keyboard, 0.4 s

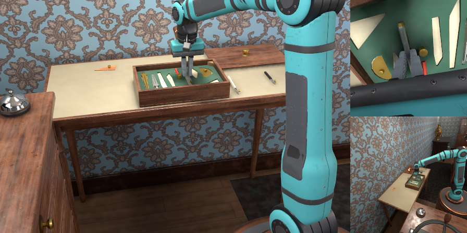R 33 622 1292, 0 100 0, -98 0 -19, 9. Camera 688, -1 53 85, 100 2 0

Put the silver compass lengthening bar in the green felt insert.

> a1 f3 x1
